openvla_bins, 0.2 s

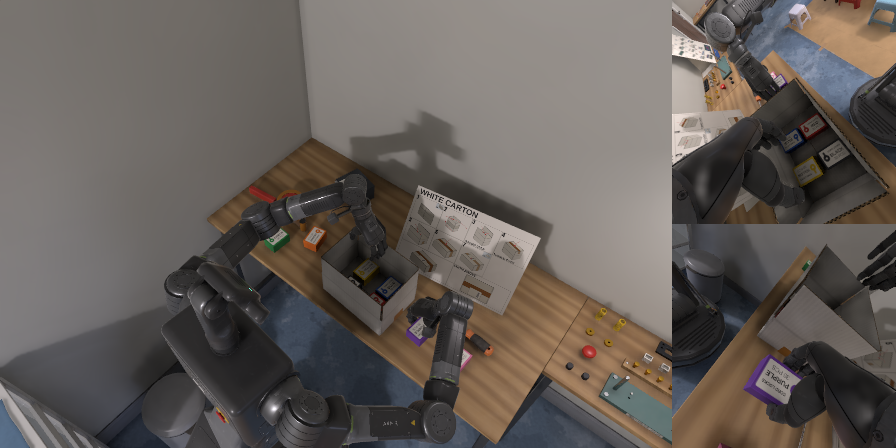R 266 318 1489, 13 69 71, -69 -45 57, 50, tips 16 13 125, 21 78 126, 4 78 125, -12 77 121, -28 90 109. L 85 72 1514, -15 46 87, -70 -68 23, 76, tips 15 -1 124, 21 -92 126, 4 -92 125, -13 -93 121, -27 -94 107. Base. Camera 2273, -3 -62 -78

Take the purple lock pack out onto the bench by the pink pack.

128 128 128 128 128 128 94 128 128 128 128 128 128 128 128 128 128 128 128 128 128 128 129 145 154 128 127 127 202 128 128 128 128 128 128 128 128 128 128 128 128 128 128 128 128 128 128
